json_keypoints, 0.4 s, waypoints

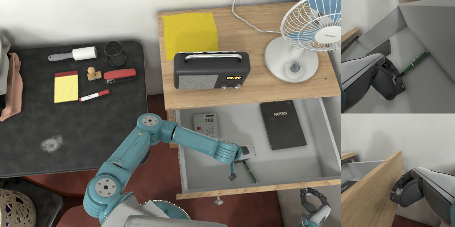R 586 -288 62, 56 56 -61, 70 -71 0, 17, tips 16 31 123, 22 57 123, 5 69 125. L 549 -37 -5, -6 -11 -99, -87 48 0, 0, tips 18 -35 105, 19 -55 107, 6 -44 68. Camera 236 86 1059, 25 21 -95, 64 -77 -1
{"right": {"points": [518.9, -355.2, 135.1, 573.0, -275.1, 61.7, 599.1, -301.3, 61.6], "thumb": [16.2, 31.0, 123.3], "index": [21.7, 57.4, 123.1], "middle": [5.2, 68.5, 124.5]}, "left": {"points": [555.9, -23.9, 114.0, 540.2, -32.2, -5.1, 557.7, -41.9, -5.1], "thumb": [17.7, -35.1, 105.4], "index": [19.2, -55.3, 107.0], "middle": [6.3, -43.6, 67.7]}}

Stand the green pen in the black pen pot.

{"right": {"points": [517.0, -360.5, 135.0, 576.5, -286.0, 61.4, 591.9, -301.5, 61.4], "thumb": [10.4, 62.8, 108.4], "index": [20.8, 51.0, 120.8], "middle": [5.3, 46.7, 113.7]}, "left": {"points": [561.2, -7.5, 141.8, 545.2, -14.6, 22.6, 562.7, -24.3, 22.5], "thumb": [17.9, -39.1, 104.6], "index": [19.4, -52.7, 106.7], "middle": [6.3, -44.0, 65.0]}}
